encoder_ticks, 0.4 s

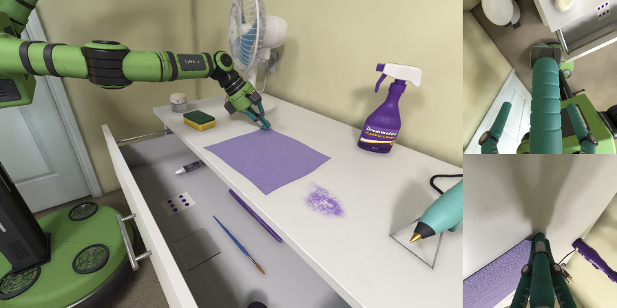R joints 85 41 -90 48 56 -60 -92, 705 -486 222, 49 -42 -76, 85 41 33, 2. L joints 138 -10 -109 34 139 -115 47, 451 -30 562, 0 0 -100, 0 -100 0, 102. Torso joints 597. Camera 240 -963 515, 49 70 -52, 83 -56 3
3016,2519,1024,2589,2687,1371,997,2,3620,1937,812,2435,3633,741,2585,102,597

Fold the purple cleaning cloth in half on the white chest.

3053,2601,1038,2705,2661,1290,1123,1,3623,1939,813,2441,3634,743,2588,102,597
